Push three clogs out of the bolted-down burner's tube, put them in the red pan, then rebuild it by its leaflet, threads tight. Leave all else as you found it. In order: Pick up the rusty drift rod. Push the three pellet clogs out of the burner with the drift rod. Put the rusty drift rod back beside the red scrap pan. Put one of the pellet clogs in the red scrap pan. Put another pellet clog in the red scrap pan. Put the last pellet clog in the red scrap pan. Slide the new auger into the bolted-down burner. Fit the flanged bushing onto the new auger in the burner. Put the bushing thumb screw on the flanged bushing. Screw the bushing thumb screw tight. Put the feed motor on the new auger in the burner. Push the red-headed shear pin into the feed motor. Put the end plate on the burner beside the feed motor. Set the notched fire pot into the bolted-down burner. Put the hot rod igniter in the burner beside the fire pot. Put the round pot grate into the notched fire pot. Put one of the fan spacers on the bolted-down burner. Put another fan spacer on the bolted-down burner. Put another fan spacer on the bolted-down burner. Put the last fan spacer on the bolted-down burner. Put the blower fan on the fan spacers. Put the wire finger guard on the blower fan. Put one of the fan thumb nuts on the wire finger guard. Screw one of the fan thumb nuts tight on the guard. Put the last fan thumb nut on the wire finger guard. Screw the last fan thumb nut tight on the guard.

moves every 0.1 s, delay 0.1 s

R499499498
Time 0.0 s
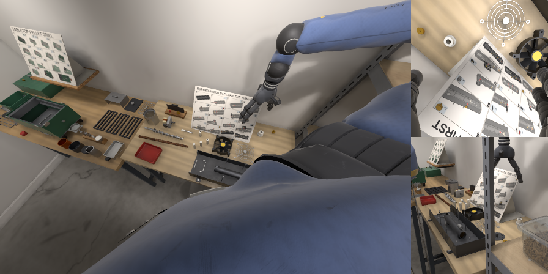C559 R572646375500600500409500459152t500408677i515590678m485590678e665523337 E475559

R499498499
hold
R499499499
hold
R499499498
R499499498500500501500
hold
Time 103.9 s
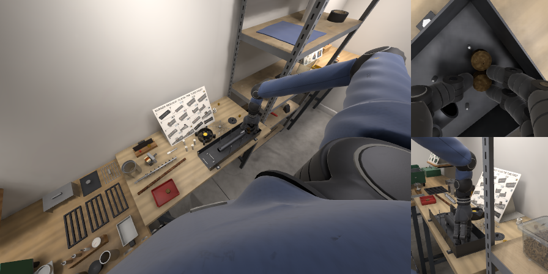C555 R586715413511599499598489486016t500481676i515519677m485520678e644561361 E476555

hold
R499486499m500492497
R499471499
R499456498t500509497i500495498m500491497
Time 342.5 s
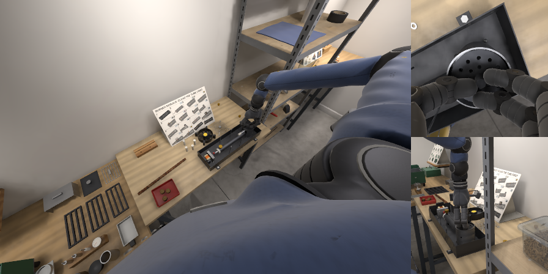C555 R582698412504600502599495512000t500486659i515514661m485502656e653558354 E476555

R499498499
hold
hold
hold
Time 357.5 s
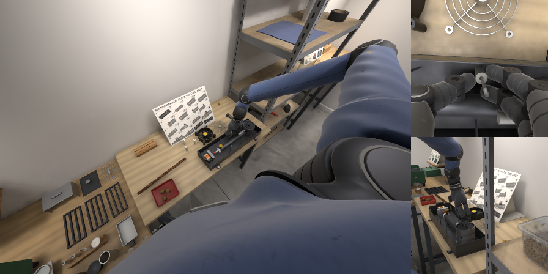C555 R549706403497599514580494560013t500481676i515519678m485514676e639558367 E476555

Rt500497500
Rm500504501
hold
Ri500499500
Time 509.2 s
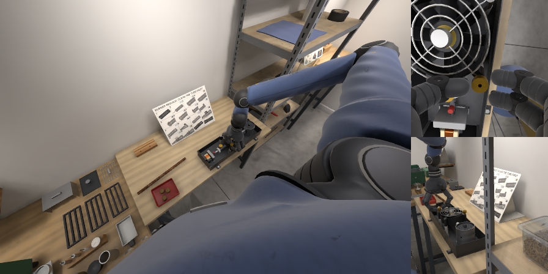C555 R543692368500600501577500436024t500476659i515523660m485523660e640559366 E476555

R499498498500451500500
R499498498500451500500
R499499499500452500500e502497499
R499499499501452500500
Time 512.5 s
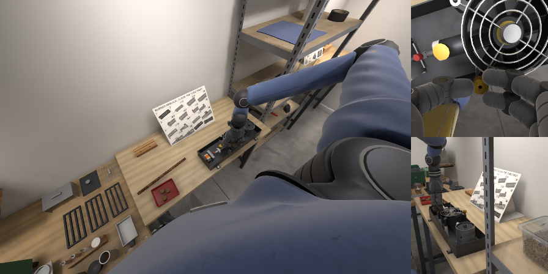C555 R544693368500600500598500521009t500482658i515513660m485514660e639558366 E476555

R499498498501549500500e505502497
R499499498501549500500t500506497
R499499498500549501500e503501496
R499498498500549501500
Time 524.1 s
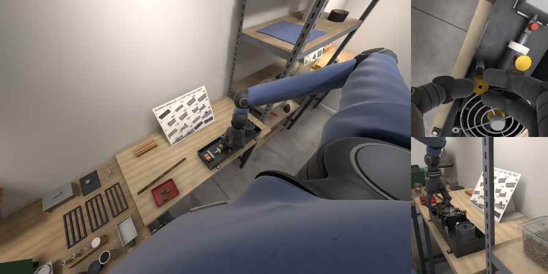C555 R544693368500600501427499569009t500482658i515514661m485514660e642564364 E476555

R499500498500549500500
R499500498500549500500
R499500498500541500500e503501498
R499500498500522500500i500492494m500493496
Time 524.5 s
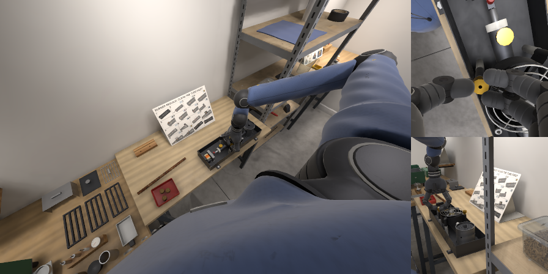C555 R544693367500600501488499599009t500482658i515514661m485514660e642564363 E476555

R499499498500507500500
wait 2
Rt500505498i500495497m500496498
Rt500501500i500499500m500499500
Rt500499500i500501500m500501500
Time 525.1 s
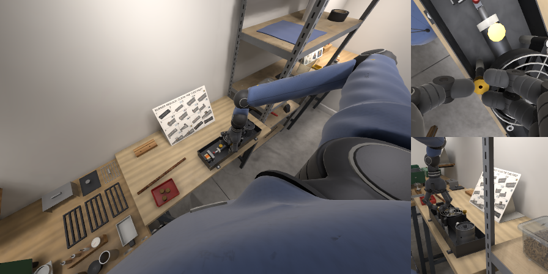C555 R544693367500600501494499600010t500482659i515515661m485514660e642564363 E476555

Rt500497500i500503500m500503500
Rt500496500i500504500m500504500
Rt500493500i500508500m500508500
Rt500495500
Rt500498500
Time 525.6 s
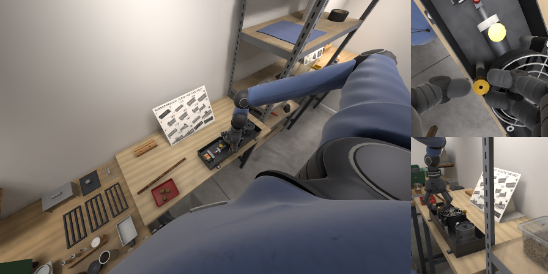C555 R544693367500600501494499600023t500476659i515521661m485521660e642564364 E476555

Ri500501499m500502500
hold
R500499499500492500500
R500499499500474500500
R499498499500459500500
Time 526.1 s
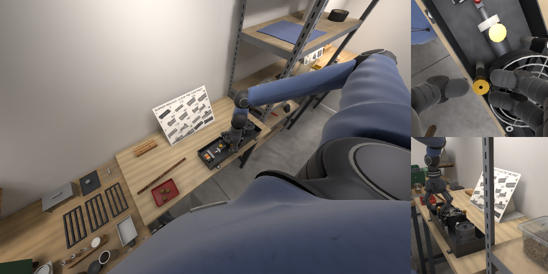C555 R544693367500600501489499599024t500476659i515522660m485523660e642564363 E476555

R499498498500452500500e501496499
R500499498500451500500
R500499499500451500500
R500499499500452499500
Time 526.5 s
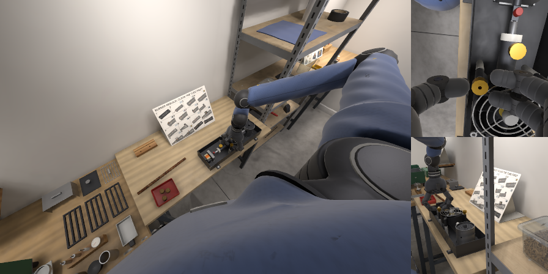C555 R544693367499600501424499565024t500476659i515522660m485523660e642563363 E476555

R500498499500452499500e500496501
R500499499500452500500
R499498499500451500500
R499498499501451500500e500497499
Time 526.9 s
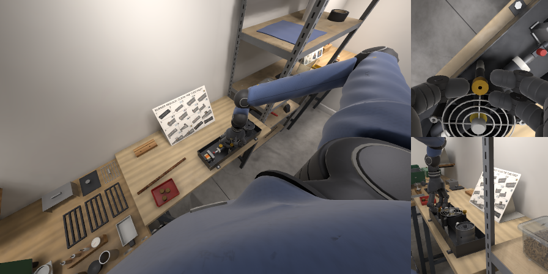C555 R544693367500600500400500499024t500476659i515522660m485523660e642562364 E476555

R499498499501452500500
R499499499500452500500
R499499499500452499500
R499499499500452499500e500498501
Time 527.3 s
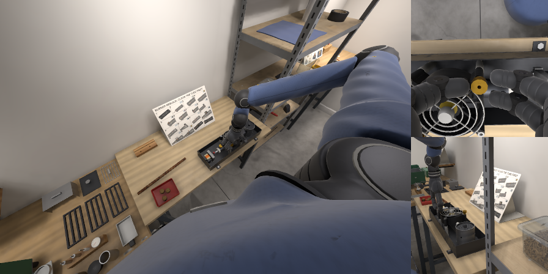C555 R544693368500600500426500433024t500476659i515522660m485523660e641562364 E476555

R499499499500452500500
R499498499500451500500e503496499
R499498498501451500500
R499498498501452500500
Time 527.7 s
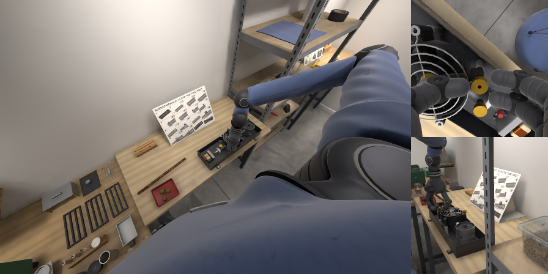C555 R544693368500600500489500401024t500476659i515522660m485523660e641560365 E476555

R499499498500452500500e499496500
R499499499500452499500
R499498499500451500500
R499498498500451500500
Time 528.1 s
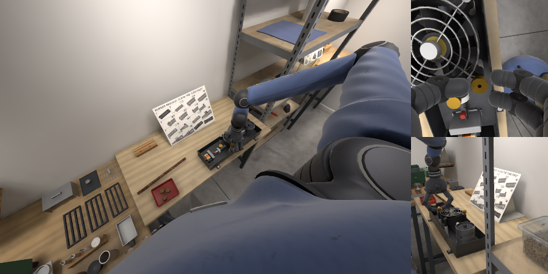C555 R543693368500600501558500418024t500476659i515522660m485523660e640559366 E476555

R500499498500452500500e501497499
R499499498500452500500
R499498499501452500500
R499499498501452500500e502499498
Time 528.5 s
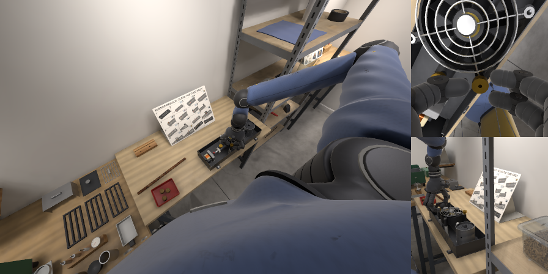C555 R543693368500600500595500469024t500476659i515522660m485523660e639558366 E476555

R500499498500452500500
R500498498500452500500e501497500
R500498499500462500500
R499498499500481500500
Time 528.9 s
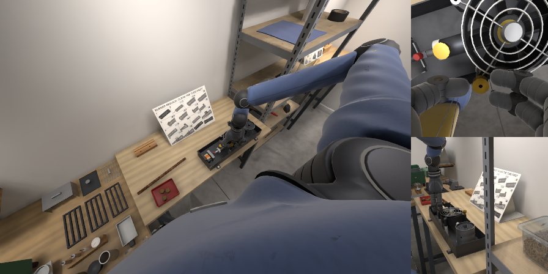C555 R543691367499600501589500546024t500476659i515522660m485523660e639555366 E476555

hold
hold
R500499498
hold
hold
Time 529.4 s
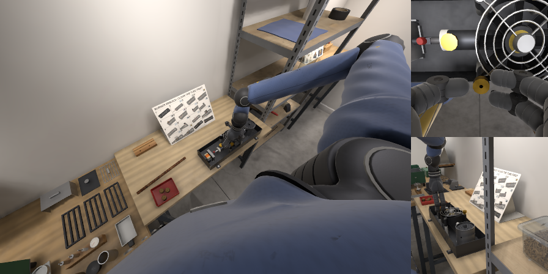C555 R544691367499600501584500554024t500476659i515522660m485523660e639555366 E476555

R500499498
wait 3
Rt500506500i500495500m500495500
hold
R500499499m500495500
Rt500503500i500495500m500495500
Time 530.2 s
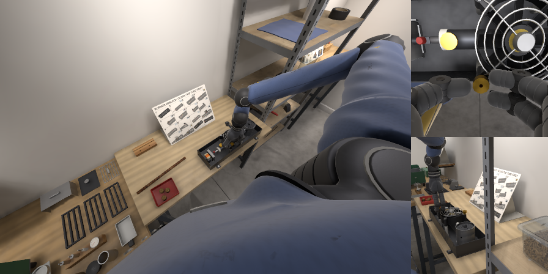C555 R544691367499600501584500554016t500481659i515518660m485519660e639555366 E476555

Rt500498500i500495500m500495500
Ri500495500m500495500
Ri500501500m500495500
Rm500495500
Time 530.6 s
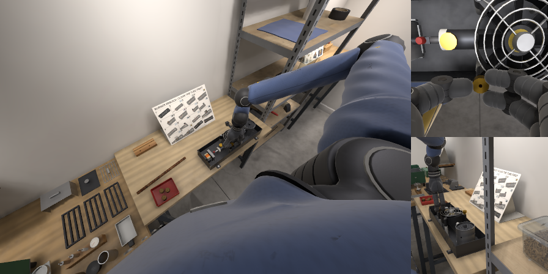C555 R544691367499600501584500554012t500480659i515515660m485514660e640555366 E476555

Rm500494500
Rt500503499i500497499m500498498
Rt500506498i500494498m500497497
Rt500508496i500492497m500496496
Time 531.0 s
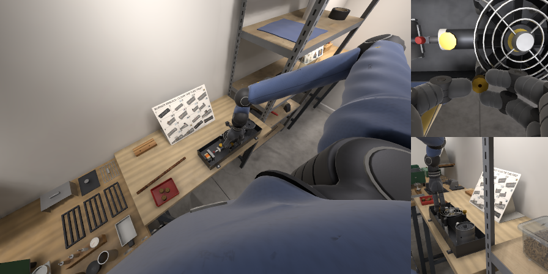C555 R544691367499600501584500554010t500480658i515515660m485511660e639555366 E476555

R499498499500511499500t500506497i500494498
R499498499500530499500t500506497i500493497m500495497
R498498499500543500500e501502498
R499498499501548500500t500507497i500492497m500494498
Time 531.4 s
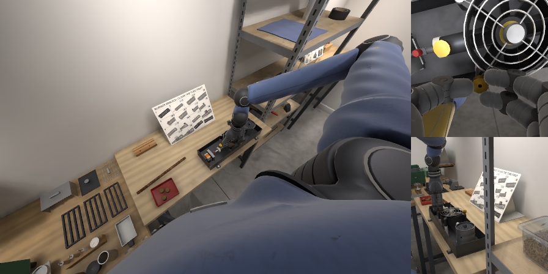C555 R544691367500600500598500519009t500482658i515515660m485511659e639555366 E476555

R499498499501549500500t500508496i500491496m500494497
R499498499500549500500e504503497
R500498500500548500500t500509495i500490495m500493497
R500499500500548500500m500494497e505501497
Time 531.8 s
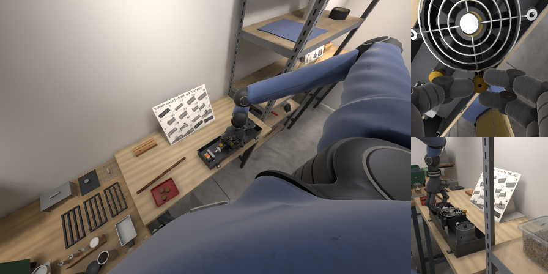C555 R544691368500600501586500449008t500482658i515514661m485510660e639557366 E476555

R500499499500548501500
R500499499500549500500
R501499499500548500500e502502497
R501499499500548500500
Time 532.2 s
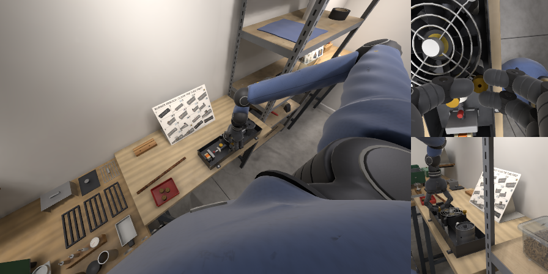C555 R544691368500600501531500405008t500482658i515514661m485510660e640557366 E476555

R501499499500548500500
R501499498500549500500e504503496
R501499498501549500500
R501499498501549500500e505500497
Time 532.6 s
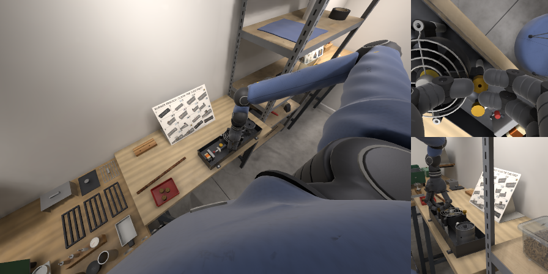C555 R544691368500600501460501408008t500482658i515514661m485510660e641559365 E476555

R501499497500548501500
R501499497500548501500
R501499497500548500500e503502497
R501499497500549500500
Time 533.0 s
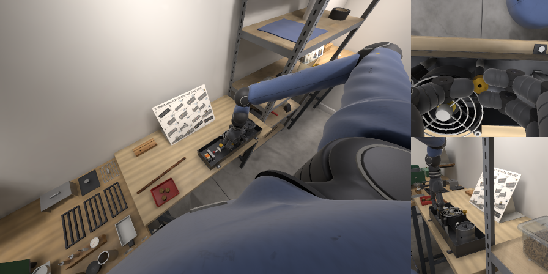C555 R544691368500600501409500458008t500482658i515514661m485510660e641559364 E476555

R500499497500549500500i500490494m500495498
R500499496500548500500e503502497
R500499496501548500500e504502497
R500499496501549500500e504501497
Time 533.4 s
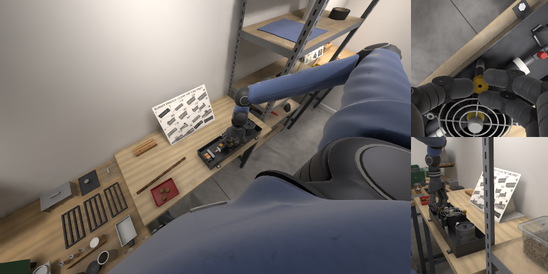C555 R544691368500600501404500528008t500482658i515514660m485510660e641560364 E476555

R499499496500549500500
R499499497500549500500
R499499497500548500500
R499499497500549500500t500509496i500491496m500492496e503500498
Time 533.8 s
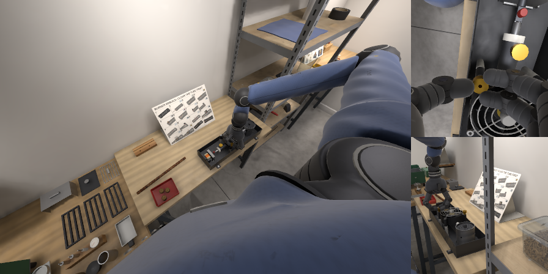C555 R544691368500600501439500580008t500482658i515514660m485511660e642561364 E476555

R499499497501548500500
R499499498501535500500
R499500498500515500500
hold
